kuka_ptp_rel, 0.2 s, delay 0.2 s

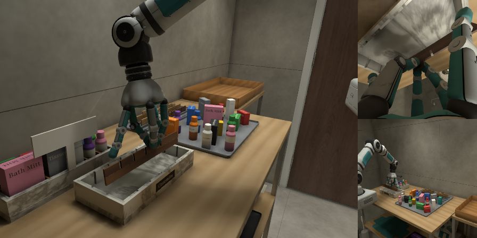R joints -17 51 75 10 66 -159, 621 208 105, -25 9 -96, -95 16 26, 2, tips 0 -6 145, 96 -31 143, 6 8 147, -6 8 148, -96 -31 143. Torso joints 721. Base. Camera 377 707 354, 32 -89 -32, -94 -35 5

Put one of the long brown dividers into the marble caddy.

GRIP(0.0)
